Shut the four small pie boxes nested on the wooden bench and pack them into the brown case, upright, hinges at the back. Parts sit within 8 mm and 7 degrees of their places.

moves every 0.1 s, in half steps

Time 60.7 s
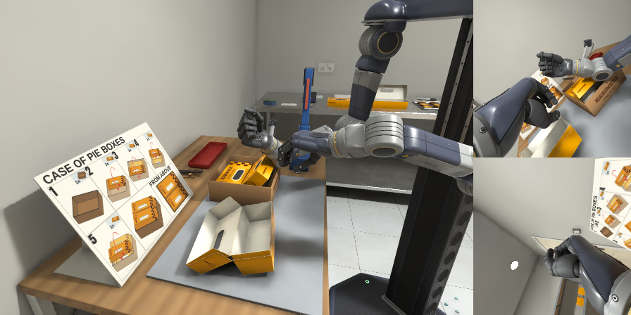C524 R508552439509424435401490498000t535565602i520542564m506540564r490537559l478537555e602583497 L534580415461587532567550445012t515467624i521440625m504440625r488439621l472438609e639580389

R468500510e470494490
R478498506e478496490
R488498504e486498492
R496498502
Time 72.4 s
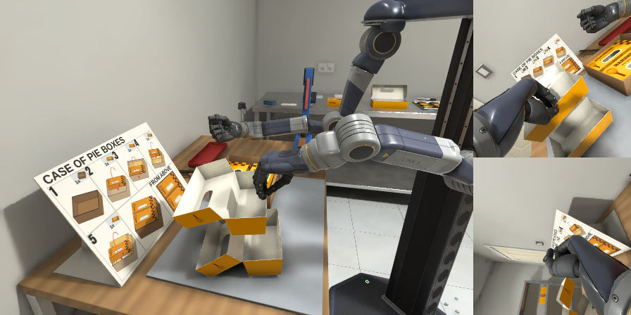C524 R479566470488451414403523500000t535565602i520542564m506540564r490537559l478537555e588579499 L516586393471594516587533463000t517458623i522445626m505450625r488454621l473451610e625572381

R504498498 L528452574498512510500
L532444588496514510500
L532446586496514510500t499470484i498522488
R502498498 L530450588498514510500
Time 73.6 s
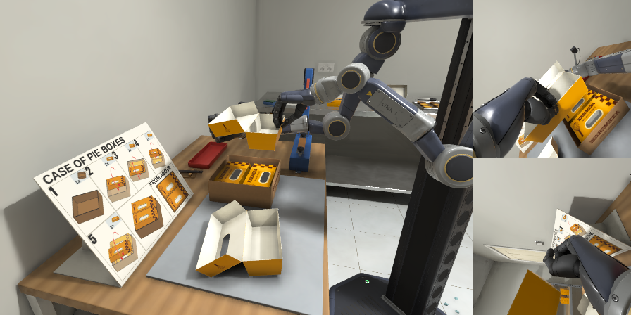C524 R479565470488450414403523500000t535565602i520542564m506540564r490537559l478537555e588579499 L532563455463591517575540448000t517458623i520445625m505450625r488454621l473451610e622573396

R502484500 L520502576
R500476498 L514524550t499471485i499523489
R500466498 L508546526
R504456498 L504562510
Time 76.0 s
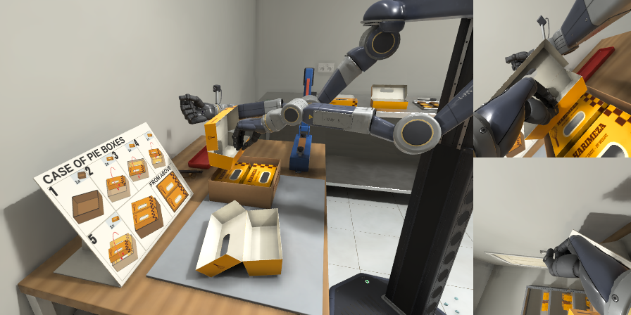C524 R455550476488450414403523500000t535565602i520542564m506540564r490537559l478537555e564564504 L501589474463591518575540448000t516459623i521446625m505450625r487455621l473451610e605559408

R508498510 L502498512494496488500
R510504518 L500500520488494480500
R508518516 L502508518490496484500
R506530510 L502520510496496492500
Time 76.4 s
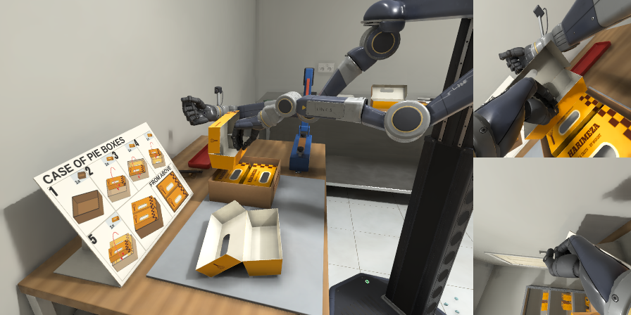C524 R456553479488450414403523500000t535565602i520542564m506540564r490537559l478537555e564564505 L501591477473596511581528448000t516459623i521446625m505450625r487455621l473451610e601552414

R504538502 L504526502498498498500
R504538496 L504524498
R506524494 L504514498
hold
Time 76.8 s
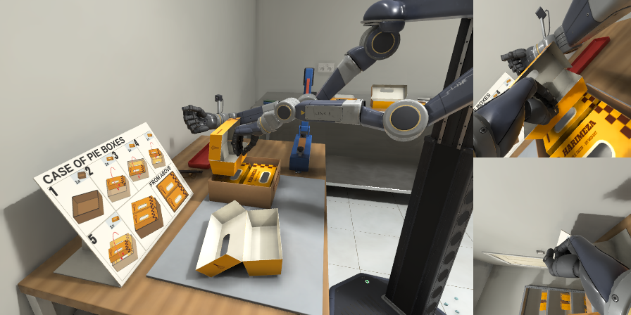C524 R456560479488450414403523500000t535565602i520542564m506540564r490537559l478537555e563563505 L501595477474596510581528449000t516459623i521446625m505450625r487455621l473451610e601552415

hold
Lt497470484r501502499
hold
L504498498
hold
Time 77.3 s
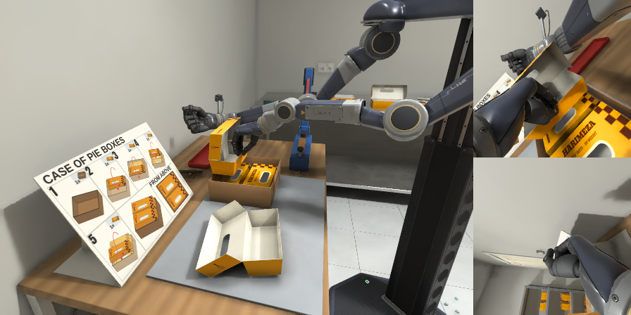C524 R456559479488450414403523500000t535565602i520542564m506540564r490537559l478537555e563563505 L501595477474596510581528449000t516459623i521446625m505450625r488454621l473451610e601552415

hold
L506498498
hold
L504498498
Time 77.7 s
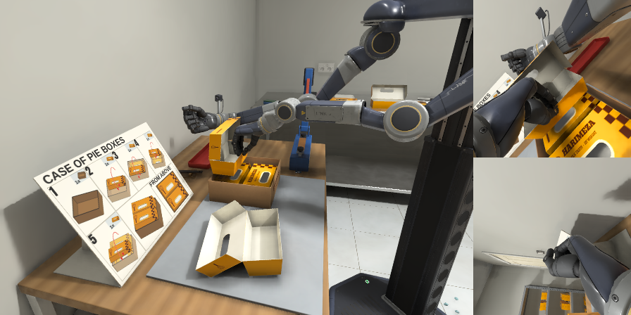C524 R456559479488450414403523500000t535565602i520542564m506540564r490537559l478537555e563563505 L501596477473596510581528449000t516459623i521446625m505450625r488454621l473451610e601553415

hold
R504500500 L504500498
R504502500 L504506500502500500500
R504504500 L504512500
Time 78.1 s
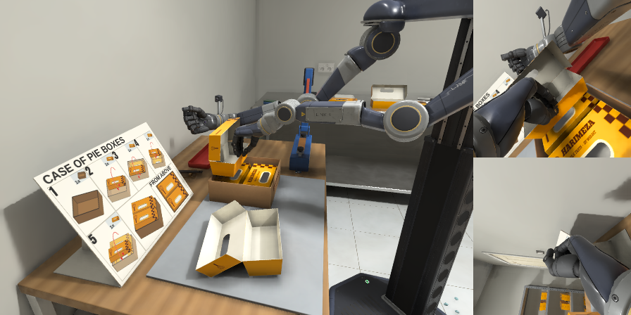C524 R456560479488451414403523500000t535565602i520542564m506540564r490537559l478537555e562563505 L501597477474596511581528449000t516459623i521446625m505450625r488454621l473451610e601553415

R504506500 L506512498500498498500
R506504498 L506510498
R506500498
hold
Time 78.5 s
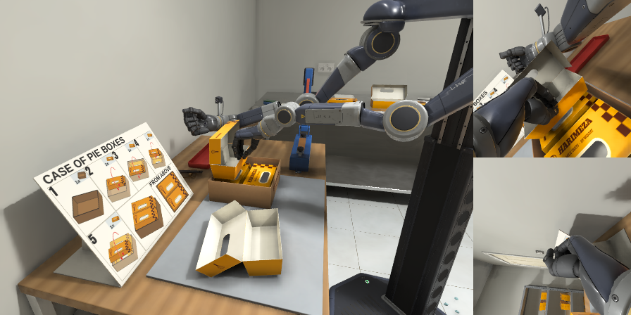C524 R456562479488450414403523500000t535565602i520542564m506540564r490537559l478537555e562562505 L501599477475596510582527449000t516459623i521446625m505450625r488454621l473451610e601553416

hold
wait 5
L504498498t497484493i499512495m500505497r500501500
Lt500501500i500501500m500501500r500501500
Lt500502500i500499500m500499500r500499500l500498500
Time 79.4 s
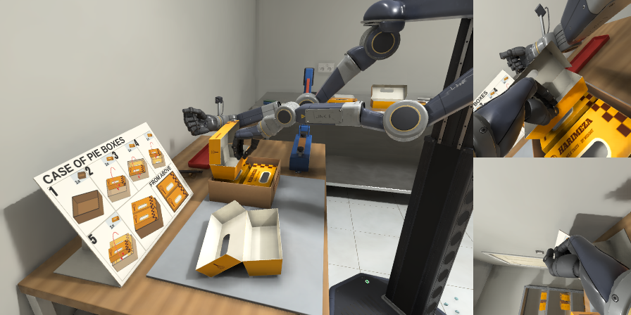C524 R456561479488450414403523500000t535565602i520542564m506540564r490537559l478537555e562562505 L501599477474596510582527449000t516461624i520445626m506450626r487454621l473451610e601553416

Lt500502500i500497500m500497500r500496500l500497500
Lt499502500i500496500m500496500r500497499l500495500
Lt499507500i500492500m500489500r500486501l500488500
Lt499510500i500491500m500488500r500483501l500484500
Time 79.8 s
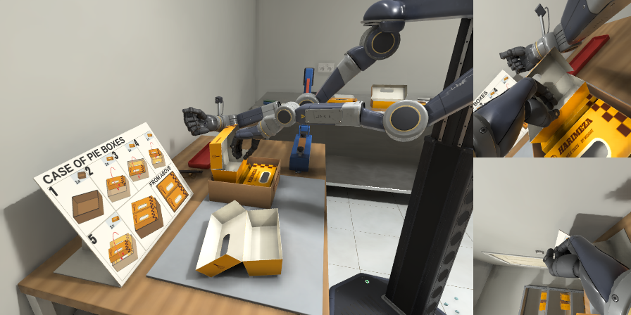C524 R456561479488450414403523500000t535565602i520542564m506540564r490537559l478537555e562562505 L501599477474596510582527449010t515466624i520439626m506442625r487445621l473442610e601553416

Lt499507501m499490500r500487500l500488500
Lr500493500
Lt500501500
Li501500500
hold
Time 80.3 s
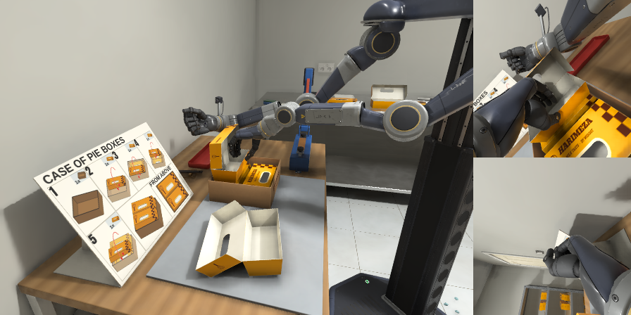C524 R456561479488450414403523500000t535565602i520542564m506540564r490537559l478537555e562562505 L501599477474596510582527449022t515471624i521434626m505435626r487434622l473433610e601553416

hold
hold
L516474490
L532452480
R506496498 L550444462e524540448
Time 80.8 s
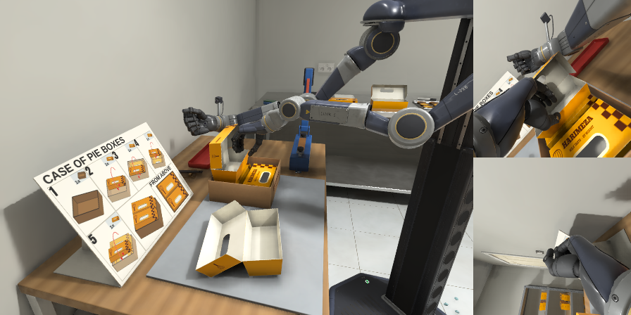C524 R456562479488450414403523500000t535565602i520542564m506540564r490537559l478537555e562562505 L505592474474596510582528449022t515471624i521434626m505434626r487434622l473433610e603556412

R508494498 L564446444
R518486490 L564456426504504502500
R528478484 L556470414506506506500
R538482486 L548482404508508508500
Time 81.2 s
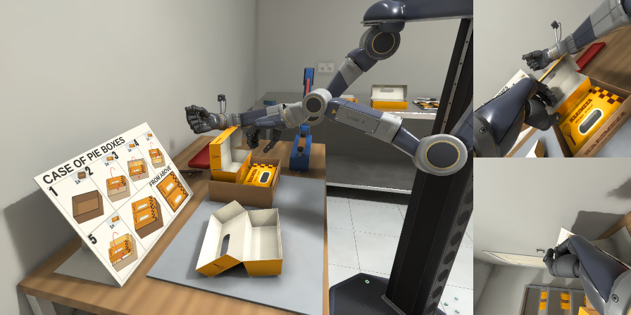C524 R460559477488451414403523500000t535565602i520542564m506540564r490537559l478537555e566567504 L518584458471595514579532448022t515471624i521434626m505434626r487434622l473433610e614567399

R544490492 L542488398510510508500
R546504494 L540490396510510508500
R544512494 L540490396510508508500
R542516492 L540490396510508508500
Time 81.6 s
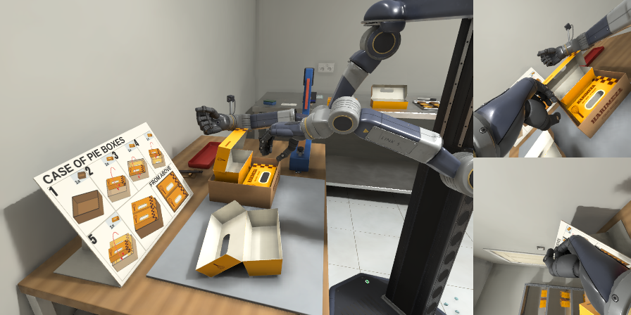C524 R469560476487451414403523501000t535565602i520542564m506540564r490537559l478537555e576574502 L526582436466591524573541446022t515471624i521434626m505434626r487434622l473433610e628575389

R542518492 L540490396508510510500
R540522492e532516500 L538490394508510510500
R536522494 L536490402510508508500
R522514496 L524492438506506506500
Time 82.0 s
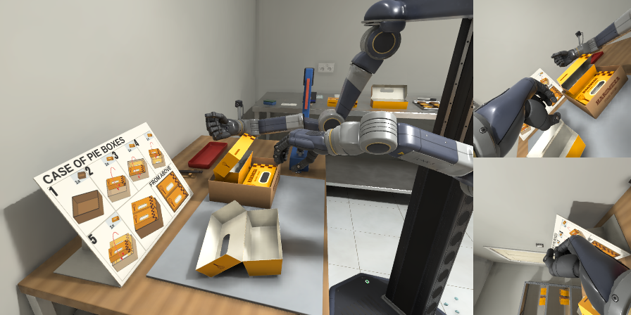C524 R477565475488451414403523501000t535565602i520542564m506540564r490537559l478537555e584578501 L533579415461586532567550445022t515471624i521434626m505434626r487434622l473433610e638579385

hold
R502500500 L502500498
hold
hold
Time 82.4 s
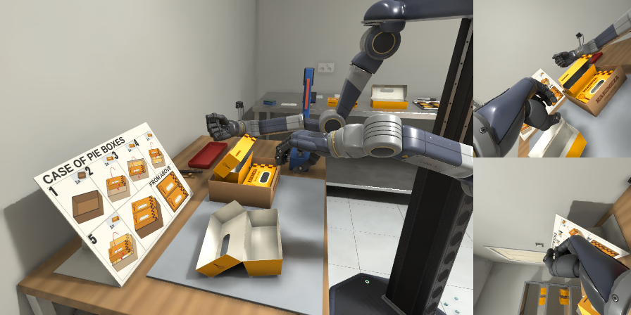C524 R477566475488451414403523500000t535565602i520542564m506540564r490537559l478537555e585578501 L533579414461586532566550444022t515471624i521434626m505434626r487434622l473433610e639579385

hold
R504460500496500504500
R502422500492500508500
R500410496490500510500
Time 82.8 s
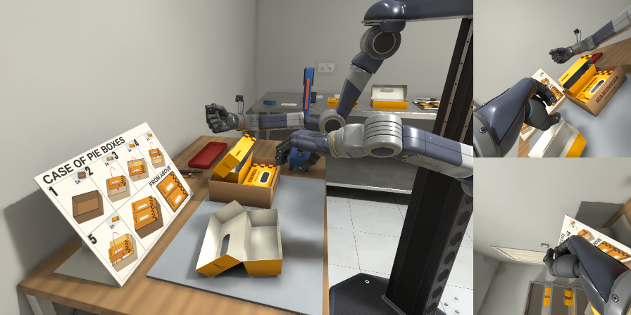C524 R477555475490447416402519500000t535565602i520542564m506540564r490537559l478537555e585578501 L533579414461586532566550444022t515471624i521434626m505434626r487434622l473433610e639579385

R498416488490500510500
R488430462488500514500
R478444436484500516500
R474456418484500514500
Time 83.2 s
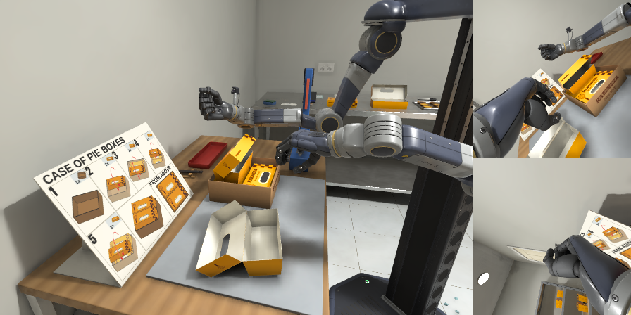C524 R473541465496438422400509498000t535565602i520542564m506540564r490537559l478537555e580576497 L533579414461586532566550444022t515471624i521434626m505434626r487434622l473433610e639579385

R474460418484500514500
R480478430486500512500
R490500448490500510500
R502526468494500508500
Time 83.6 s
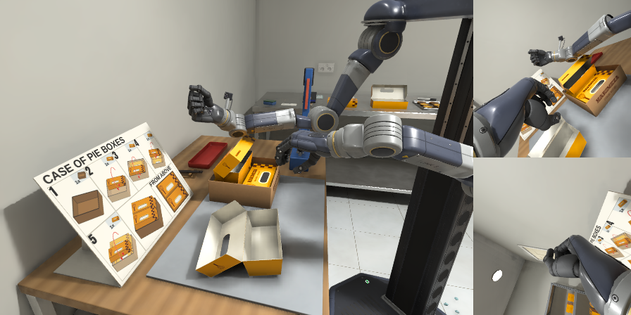C524 R469538451502431428400500497000t535565602i520542564m506540564r490537559l478537555e572571489 L533579414461586532566550444022t515471624i521434626m505434626r487434622l473433610e639579385

R508544484496500504500
R510550494496500502500
R508546498
R506540498
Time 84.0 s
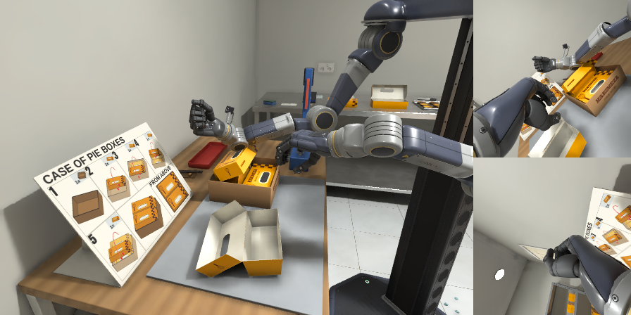C524 R470549450503430429400498497000t535565602i520542564m506540564r490537559l478537555e571570487 L533579414461586532566550444022t515471624i521434626m505434626r487434622l473433610e639579385

R506534498
R504526500
R504520500
R504510500
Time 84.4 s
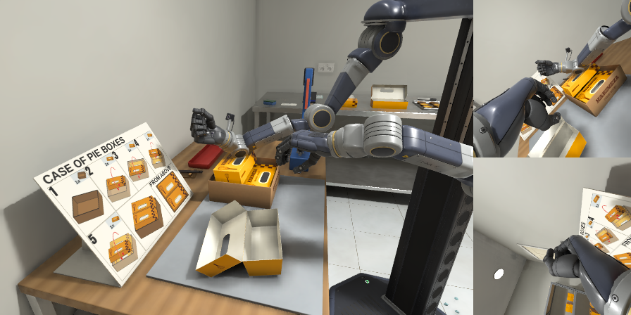C524 R470555450503430429400499497000t535565602i520542564m506540564r490537559l478537555e569568487 L533579414461586532566550444022t515471624i521434626m505434626r487434622l473433610e639579385

hold
hold
R498498502
R492500504
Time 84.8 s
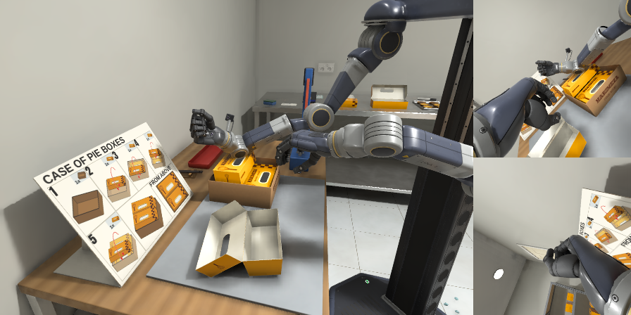C524 R470555450503430429400498497000t535565602i520542564m506540564r490537559l478537555e568567487 L533579414461586532566550444022t515471624i521434626m505434626r487434622l473433610e639579385

R488500504
R488500502
R494498502
hold
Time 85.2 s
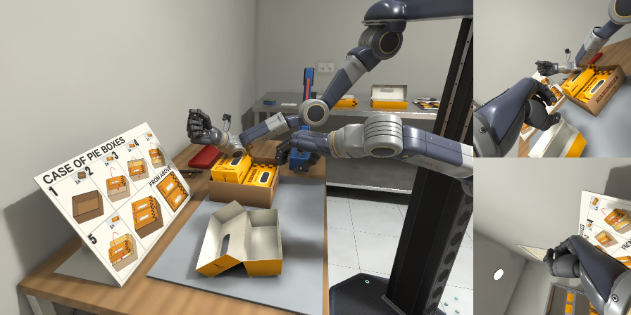C524 R467555451503430429400498497000t535565602i520542564m506540564r490537559l478537555e563564488 L533579414461586532566550444022t515471624i521434626m505434626r487434622l473433610e639579385

hold
R502476502 L494514484496490490500
R504456504 L488530470492480480500
R512460516504500496500e536530514 L486536464490478476500
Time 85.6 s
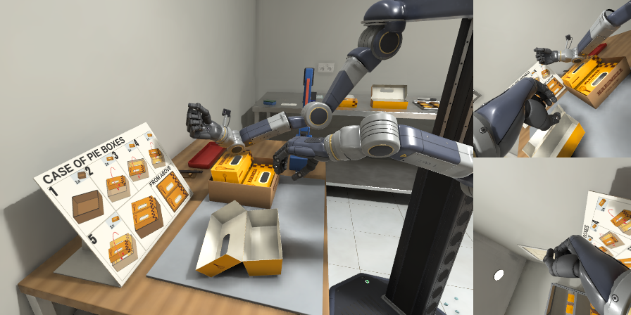C524 R467550451503430429400499497000t535565602i520542564m506540564r490537559l478537555e566566487 L531584410467591525576541449022t515471624i521434626m505434626r487434622l473433610e638578384

R522482530510500492500 L486536462490478476500
R530504552514500488500 L486534464490478478500
R536524568518500482500 L486536464488478478500
R538536570520500480500 L486536462488478478500
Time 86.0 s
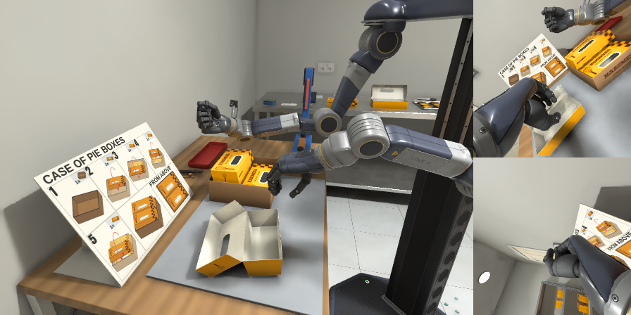C524 R473553463495439421401511498000t535565602i520542564m506540564r490537559l478537555e578575495 L528593401481597513589523460022t515471624i521434626m505434626r487434622l473433610e633576383

R536540562518500482500 L484534462490476478500
R532554542518500484500 L484536462490476476500
R528564522516500486500 L486534464490480478500
R518542508508500492500 L492520478494488488500
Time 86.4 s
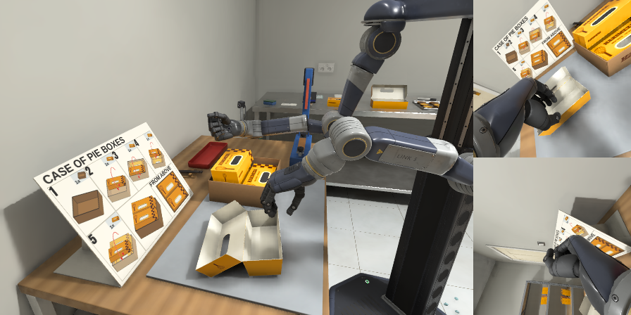C524 R479565471488450414403523500000t535565602i520542564m506540564r490537559l478537555e587579499 L525600393496600505596505474022t515471624i521434626m505434626r487434622l473433610e626572381

hold
L504498500498500500500
hold
R504498500
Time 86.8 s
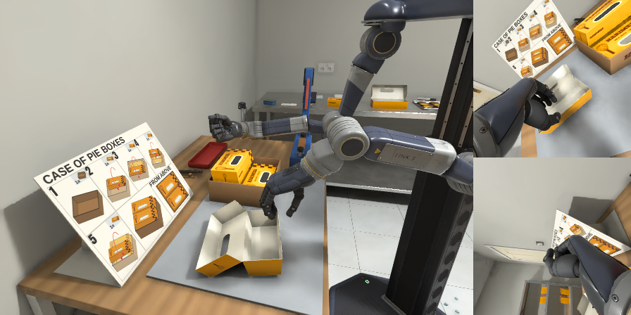C524 R479566471488450414403523500000t535565602i520542564m506540564r490537559l478537555e588579499 L525601393497600503597504475022t515471624i521434626m505434626r487434622l473433610e626572381

hold
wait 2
L502500500
R502498500
hold
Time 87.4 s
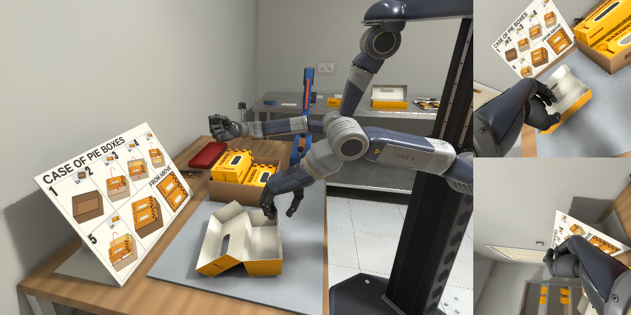C524 R479566471488450414403523500000t535565602i520542564m506540564r490537559l478537555e588579500 L525601393496600503597504475022t515471624i521434626m505434626r487434622l473433610e626572381

hold
hold
R502498498 L500520500
L500542500
L500546500
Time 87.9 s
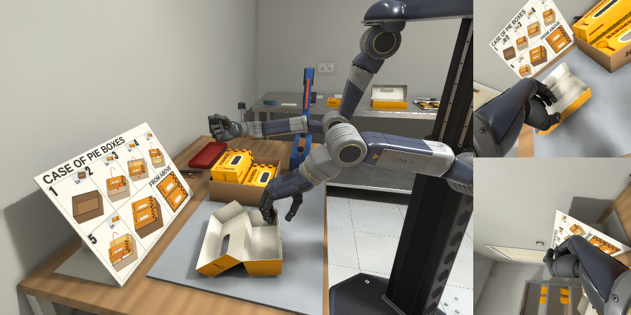C524 R479566471488450414403523500000t535565602i520542564m506540564r490537559l478537555e588579499 L524605393497600503597504475022t515471624i521434626m505434626r487434622l473433610e626572381

L500538498500500500500
L504530498
L506526500
L506524500
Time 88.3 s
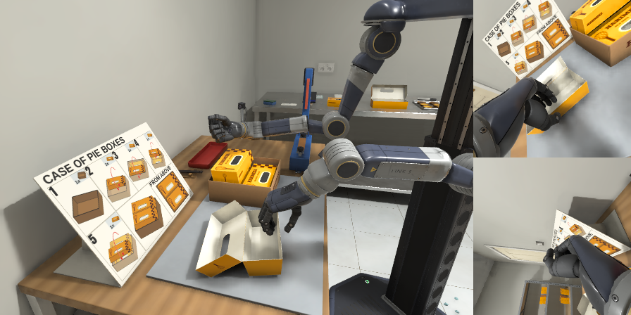C524 R479566471488450414403523500000t535565602i520542564m506540564r490537559l478537555e588579499 L524613393497600503597504475022t515471624i521434626m505434626r487434622l473433610e627573382

L506522500
L504514500
hold
hold
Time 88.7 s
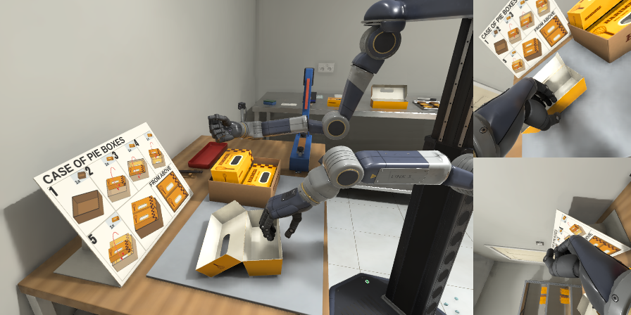C524 R479566471488450414403523500000t535565602i520542564m506540564r490537559l478537555e588579499 L525616393497600503597504475022t515471624i521434626m505434626r487434622l473433610e628574383

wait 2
Lt500497501i500505500m499505500r500504500l500505500
Lt500496501i500506500r500505500
Lt500495500i500506500m500506500r500505500l500506500
Lt500494500i500506500m500506500r500505500l500506500
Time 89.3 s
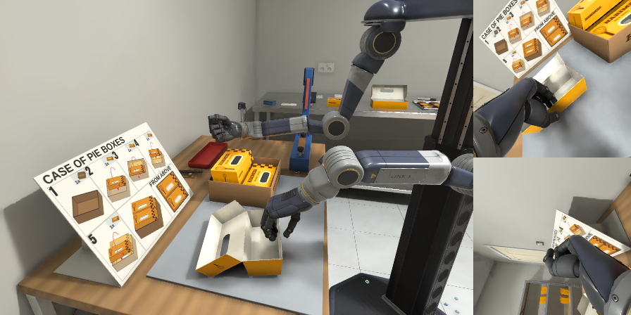C524 R479566471488450414403523500000t535565602i520542564m506540564r490537559l478537555e588579499 L525616393497600503597504475012t515467625i521440626m504440626r487439622l473438610e628574383

Lt500494500i500506500m500506500r500505500l500506500
Lt500495500i500506500m500506500r500505500l500506500
Lt500494499i500507499m500506499r500506500l500505500
Lt500494499r500506500
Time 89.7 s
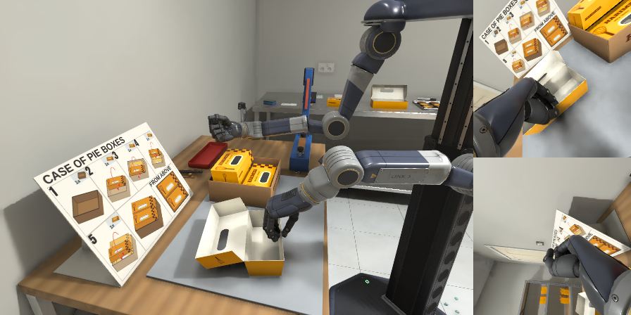C524 R479566471488450414403523500000t535565602i520542564m506540564r490537559l478537555e588579499 L525616393497600503597504475000t515462625i522446626m504448625r487446622l472446610e628574383

Lt501486495i499508497m500503498r500507500l500505500
Lt503473487i498514493m501505496
Lt505464480i498520490m501508495
Li498521489r501506497
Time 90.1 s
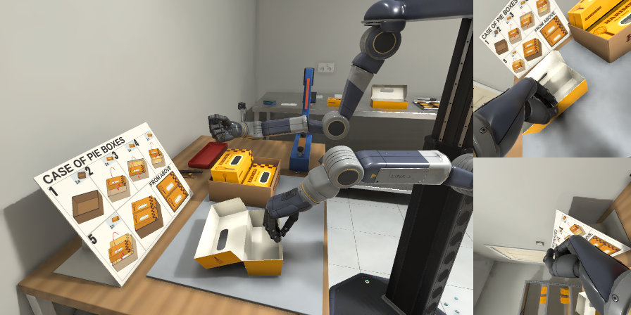C524 R479566471488450414403523500000t535565602i520542564m506540564r490537559l478537555e588579499 L525616393497600503597504475000t516458624i520446626m504448624r487451622l472450610e628574383

Lt504467482i499522489m500509495
hold
hold
L502480500500504508500
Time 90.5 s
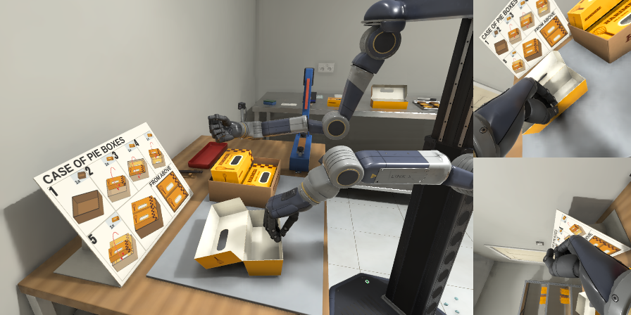C524 R479566471488450414403523500000t535565602i520542564m506540564r490537559l478537555e588579499 L525616393496600504597505474000t515458624i520446625m503449624r487452622l472450610e628574383

L500460500500506514500
L500450498500508518500
L502448498500508520500
L504440498504508522500
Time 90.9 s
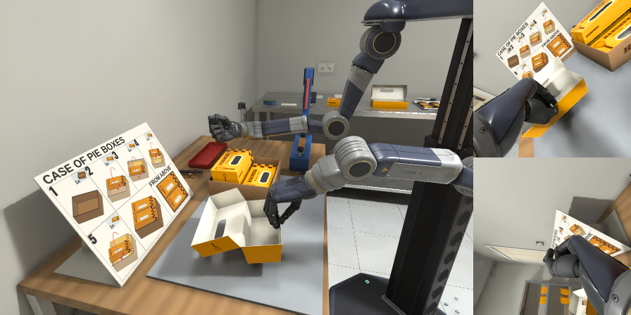C524 R479566471488450414403523500000t535565602i520542564m506540564r490537559l478537555e588579499 L524605393482598504593518469000t516458624i520446626m503449624r487453621l472450610e632575383

L506432498508508522500
L506428496510508524500
L506432498510508524500
L504458498506506514500
